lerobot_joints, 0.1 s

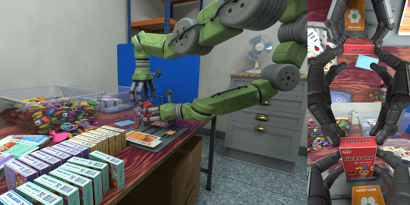R joints -37 -23 30 67 76 44 0, 546 -45 57, 98 -4 -20, -4 -100 0, 59, tips 18 -37 146, 18 38 146, -18 37 146, -18 -37 146. L joints -26 27 34 39 44 -124 -21, 570 -45 106, -1 0 -100, 1 100 0, 57, tips 18 36 147, 18 -37 146, -18 -33 146, -18 33 146. Torso joints 659. Base. Camera 98 622 269, 52 -83 -20, -85 -53 1
{"right_j1.pos": -36.7, "right_j2.pos": -23.2, "right_j3.pos": 30.0, "right_j4.pos": 66.9, "right_j5.pos": 76.1, "right_j6.pos": 44.4, "right_j7.pos": 0.5, "right_grip.pos": 47, "right_thumb_x.pos": 18.4, "right_thumb_y.pos": -37.3, "right_thumb_z.pos": 146.5, "right_index_x.pos": 18.4, "right_index_y.pos": 37.5, "right_index_z.pos": 146.4, "right_middle_x.pos": -18.4, "right_middle_y.pos": 37.4, "right_middle_z.pos": 146.4, "right_ring_x.pos": -18.4, "right_ring_y.pos": -37.3, "right_ring_z.pos": 146.3, "left_j1.pos": -26.2, "left_j2.pos": 26.7, "left_j3.pos": 34.1, "left_j4.pos": 38.7, "left_j5.pos": 43.8, "left_j6.pos": -124.3, "left_j7.pos": -21.1, "left_grip.pos": 45, "left_thumb_x.pos": 18.4, "left_thumb_y.pos": 36.4, "left_thumb_z.pos": 146.7, "left_index_x.pos": 18.4, "left_index_y.pos": -37.0, "left_index_z.pos": 146.3, "left_middle_x.pos": -18.4, "left_middle_y.pos": -33.5, "left_middle_z.pos": 145.9, "left_ring_x.pos": -18.4, "left_ring_y.pos": 33.0, "left_ring_z.pos": 145.8, "t1.pos": 659.0, "forward.pos": 0.0, "left.pos": 0.0, "turn_left.pos": 0.0}

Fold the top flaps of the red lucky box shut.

{"right_j1.pos": -36.7, "right_j2.pos": -23.2, "right_j3.pos": 30.0, "right_j4.pos": 66.9, "right_j5.pos": 76.1, "right_j6.pos": 44.4, "right_j7.pos": 0.5, "right_grip.pos": 35, "right_thumb_x.pos": 18.4, "right_thumb_y.pos": -34.8, "right_thumb_z.pos": 145.7, "right_index_x.pos": 18.4, "right_index_y.pos": 33.3, "right_index_z.pos": 145.9, "right_middle_x.pos": -18.4, "right_middle_y.pos": 33.3, "right_middle_z.pos": 145.9, "right_ring_x.pos": -18.4, "right_ring_y.pos": -32.9, "right_ring_z.pos": 145.7, "left_j1.pos": -26.3, "left_j2.pos": 26.3, "left_j3.pos": 34.7, "left_j4.pos": 38.8, "left_j5.pos": 44.1, "left_j6.pos": -124.9, "left_j7.pos": -20.6, "left_grip.pos": 34, "left_thumb_x.pos": 18.4, "left_thumb_y.pos": 33.4, "left_thumb_z.pos": 146.4, "left_index_x.pos": 18.4, "left_index_y.pos": -32.5, "left_index_z.pos": 145.7, "left_middle_x.pos": -18.4, "left_middle_y.pos": -33.1, "left_middle_z.pos": 145.8, "left_ring_x.pos": -18.4, "left_ring_y.pos": 32.9, "left_ring_z.pos": 145.6, "t1.pos": 659.0, "forward.pos": -0.1, "left.pos": 0.0, "turn_left.pos": 0.0}
